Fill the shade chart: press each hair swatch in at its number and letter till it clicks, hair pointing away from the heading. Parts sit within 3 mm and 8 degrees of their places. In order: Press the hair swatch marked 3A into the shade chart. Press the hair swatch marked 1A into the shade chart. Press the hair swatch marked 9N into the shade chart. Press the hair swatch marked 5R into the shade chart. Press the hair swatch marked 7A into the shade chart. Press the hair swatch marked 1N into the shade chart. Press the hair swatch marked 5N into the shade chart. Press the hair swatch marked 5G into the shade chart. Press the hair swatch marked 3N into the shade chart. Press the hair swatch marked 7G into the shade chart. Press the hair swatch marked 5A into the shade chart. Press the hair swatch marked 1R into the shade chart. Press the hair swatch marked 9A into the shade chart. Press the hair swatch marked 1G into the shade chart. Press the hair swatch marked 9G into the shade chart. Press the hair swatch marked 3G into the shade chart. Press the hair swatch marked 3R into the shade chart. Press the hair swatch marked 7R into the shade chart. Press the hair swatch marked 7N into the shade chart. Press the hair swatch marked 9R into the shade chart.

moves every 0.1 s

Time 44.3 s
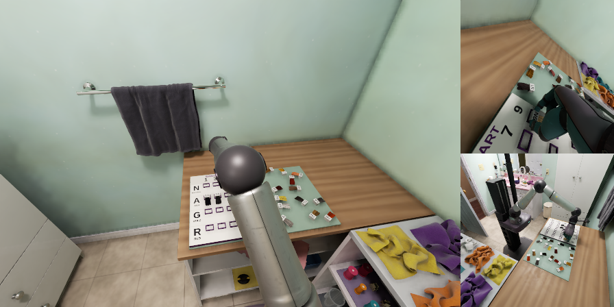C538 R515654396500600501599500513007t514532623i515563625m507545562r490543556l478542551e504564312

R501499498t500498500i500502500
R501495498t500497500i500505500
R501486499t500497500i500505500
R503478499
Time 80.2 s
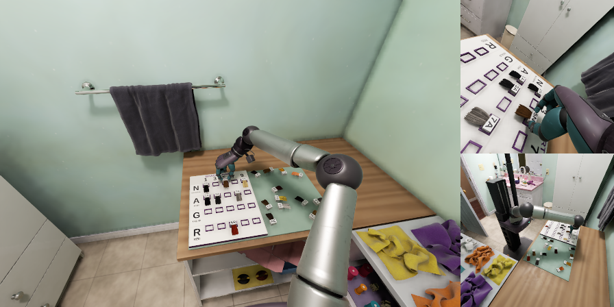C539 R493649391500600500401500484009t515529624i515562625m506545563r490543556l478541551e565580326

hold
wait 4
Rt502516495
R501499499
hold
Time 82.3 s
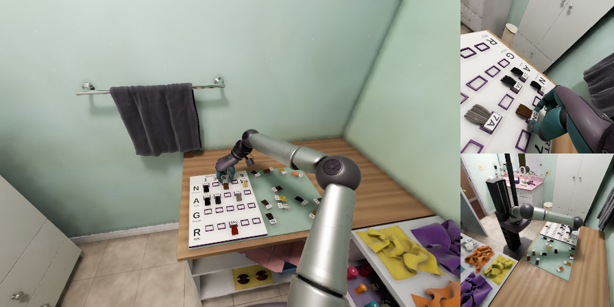C539 R493654391500600500401500484008t515531624i515562625m506545563r490543557l478541551e566583327

R501518499500500500500m500500499r500500499
R500520499t505541478i509459476
hold
R500518499
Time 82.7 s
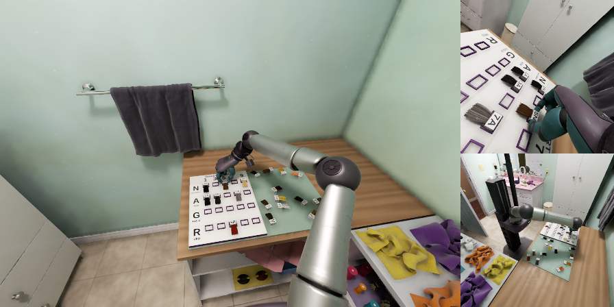C538 R492654392499600501401500484007t516532623i515563625m506545563r490543556l478541551e566583328

hold
hold
R500510499t502522492i504477491
R500502499t500499500i500499500
R500499499t500498500i500502500
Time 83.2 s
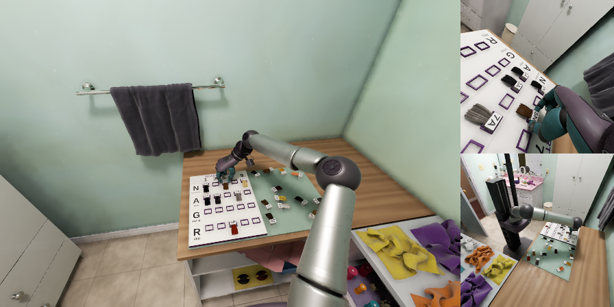C538 R492654392500600501401500484008t515530623i515563625m506545562r490543556l478541551e566583328

R500495499t500497500i500505500
R500486498
R502478499500502500500
R511476503500508500500i500499500
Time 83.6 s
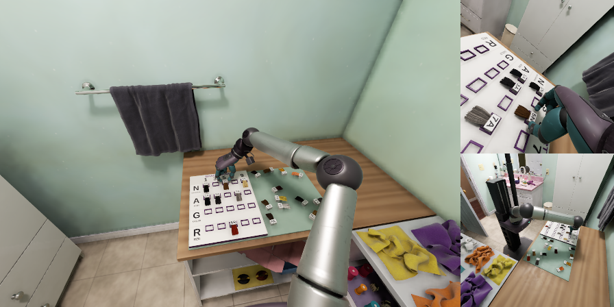C539 R493651391500600500401500485014t515528623i515568625m506545562r490543556l478541551e566581326

R524480509500516500500t500498500i500500501m500499504r500500503l500500502
R545485518500530500500t500497501m500499506r500499504l500499503
R564489525500543500500i500501500r500498507l501498506
R579492532501553500500i500501500m500500503
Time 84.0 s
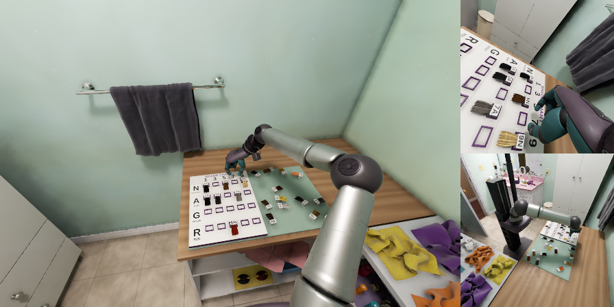C539 R506646397501600500401501517016t515525624i515568625m506544568r490541561l479540556e570576320

R586495535501558500500m500500502r500500504l500500503
R589498536501561500500m500500502r500500502l500500502
R589500536501561500500m500500502r500500502l500500502
R581501533501555500500m500500502
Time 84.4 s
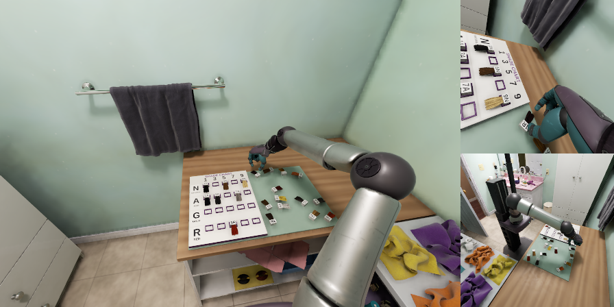C539 R533646408500600499431501572017t515525624i515569625m506544570r490541565l478539559e573567310

R571502529501548500500m500500502r500500502
R556503523501538500500m500500502
R542504517501529500500m500500502
R528505511501520499500m500500502
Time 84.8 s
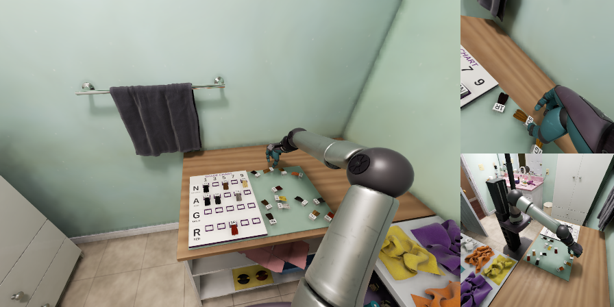C539 R549647415500600500463500593017t515525624i515569625m506543572r490541566l479539559e569563308

R517506507501512499500m500500502r500499500
R509508503
R504509501
R501508500500501500500
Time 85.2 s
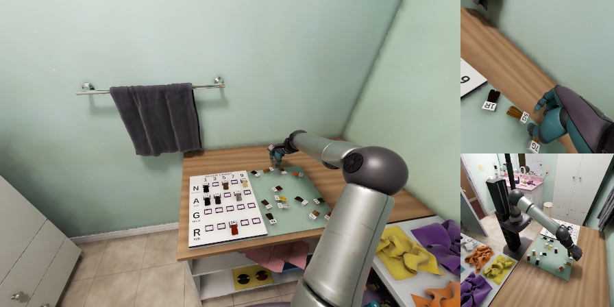C539 R554649417500600500473500596016t515525624i515569625m506543574r490540566l479539559e568563309

R500506499
hold
hold
hold
hold
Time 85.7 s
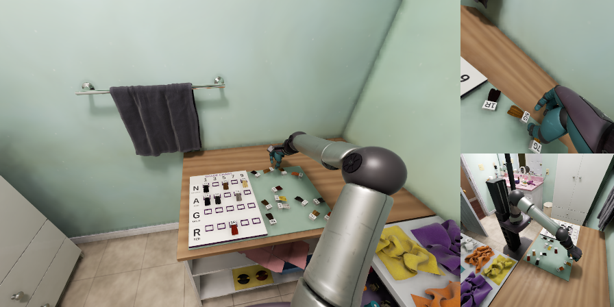C539 R554651417500600500473500596016t515525624i515569625m506543574r490540566l479539559e568564310

R496506498
R492512496500499500500
R492516496
R494515497
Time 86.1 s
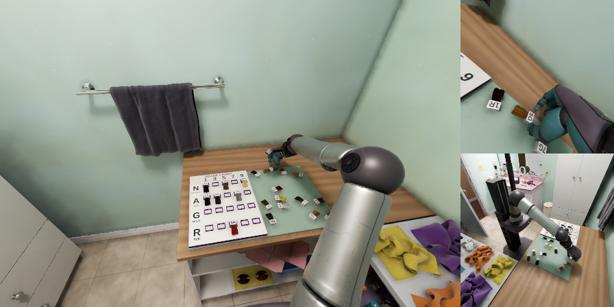C539 R552654416500600500472500596016t515525624i515569625m506543574r490540566l479539559e568564311

R497511498
Rt500504500i500495500
R500503499
Rt500504500i500495500
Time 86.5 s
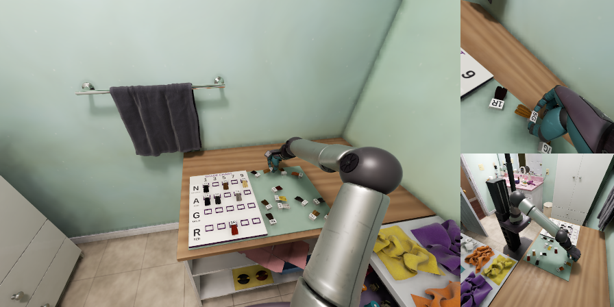C539 R551656416500600500472500596012t515527624i515566626m506543574r490540566l479539559e568565311

R500501499t500504500i500495500
Rt500499500i500499500
Rt500505499i501493498r500500499
Rt501511497i502488496m500500497r500500497l500500498
Rt501515496i502485495l501500497
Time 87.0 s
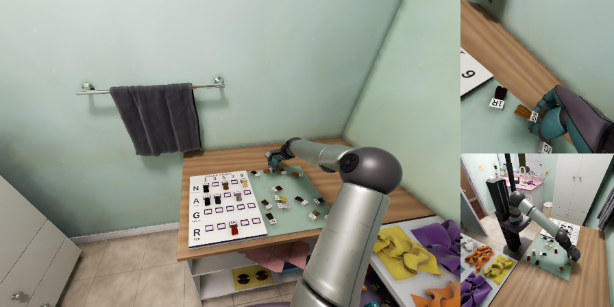C539 R551657416500600500472500596009t515528624i516563625m506543573r490540565l479540559e568565311

Rm500500497r500500497
R500498499t501515495i502485495m500500497r500500497l501501498
R500489499m500500497r500500497l500500498
R499478498500499500500t501515496m500500497r500500497l500500498
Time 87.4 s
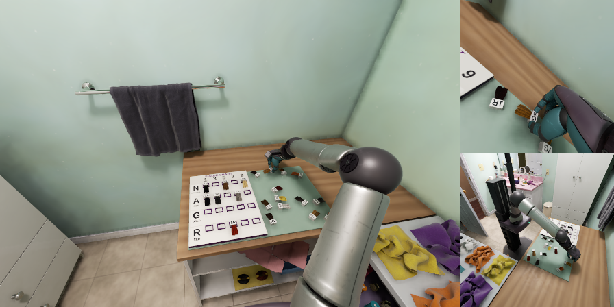C539 R551656416500600500472500596008t515529624i515562625m506544569r490540561l479540555e568565311

R492468491500494500500m500500497r500500497l500500498
R483464481500487500500e508488480
R469467464500475500500m500500497r500501498l500501498
R455473449500465500500
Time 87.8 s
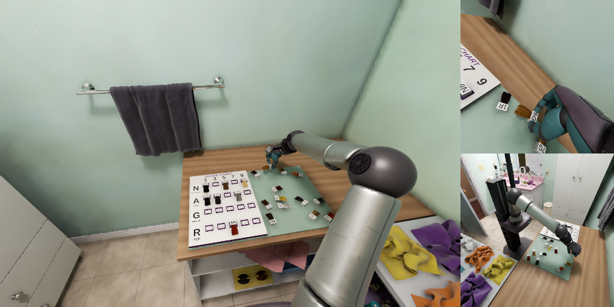C539 R547647412500600500462500592009t515529624i515562625m507544566r491540559l479540553e569561306

R445482437500457500500
R439489431500452500500m500501498r499501498l500501498
R437494428500450500500
R436497427500449500500
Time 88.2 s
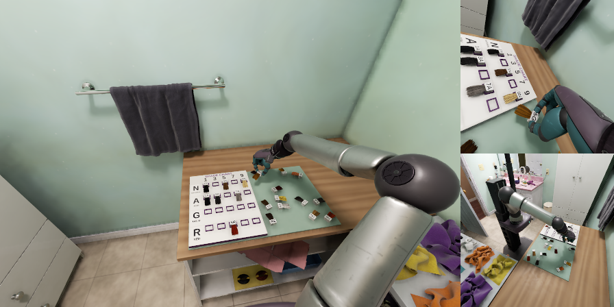C539 R530642392501600500424500565009t515529624i515562625m507544563r490541557l478542551e576559297

R436500427499449501500r500502499
R437503428499449501500
R443505434499454501500
R450507443499460501500
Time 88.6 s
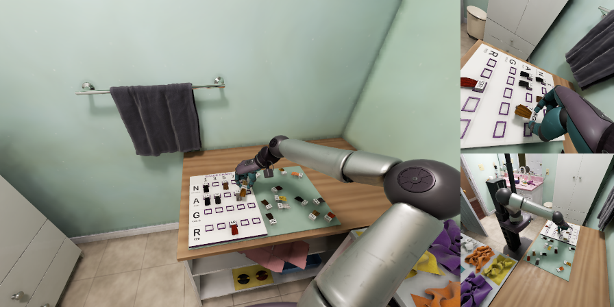C539 R511643371501600501402501518009t515529624i515562625m507545563r490543556l478542551e579561297

R460508454499468500500
R470510465499475500500
R480511476499483500500
R487511484500490501500
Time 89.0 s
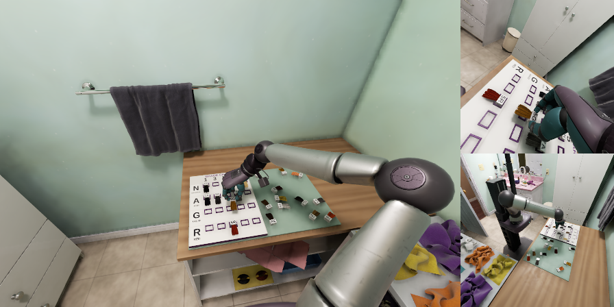C539 R500646359501600500401501488009t515529624i515562625m507545563r490543556l478542551e579564301

R494511491500495501500
R497511495
R499509498
R500506499
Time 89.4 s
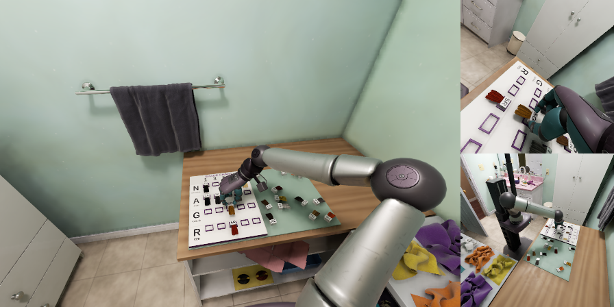C539 R499649357500600500401500483009t515529624i515562625m507545563r490543556l478542551e579566303

hold
hold
hold
R500500499
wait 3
R500502499
